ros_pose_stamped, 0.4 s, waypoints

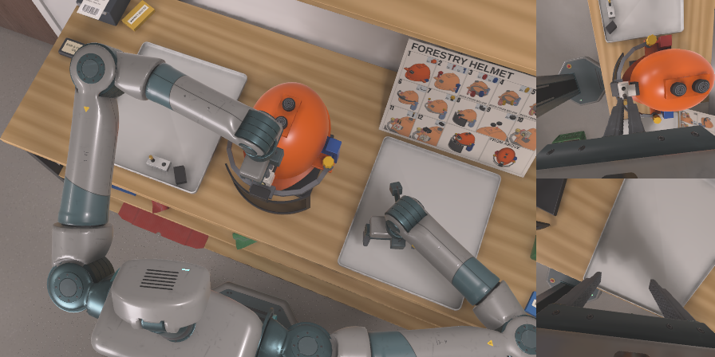R 425 -361 98, 0 0 -100, 25 -97 0, 111. L 449 -31 321, 6 2 -100, 100 -6 6, 9. Base. Camera 28 -255 1657, 28 15 -95, 32 -95 -6
right_pose: {position: {x: 0.4251, y: -0.3605, z: 0.0980}, orientation: {x: -0.992, y: -0.125, z: 0.001, w: 0.000}}
right_gripper: {position: 0.1110}
left_pose: {position: {x: 0.4489, y: -0.0305, z: 0.3211}, orientation: {x: 0.728, y: 0.685, z: 0.029, w: 0.016}}
left_gripper: {position: 0.0092}
base: {forward: 0.0000, left: 0.0000, turn_left: 0.000}

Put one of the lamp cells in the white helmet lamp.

right_pose: {position: {x: 0.4252, y: -0.3605, z: 0.0979}, orientation: {x: -0.992, y: -0.125, z: 0.001, w: 0.000}}
left_pose: {position: {x: 0.4467, y: -0.0303, z: 0.3164}, orientation: {x: 0.728, y: 0.685, z: 0.029, w: 0.016}}
left_gripper: {position: 0.0063}
base: {forward: 0.0000, left: -0.0002, turn_left: 0.000}
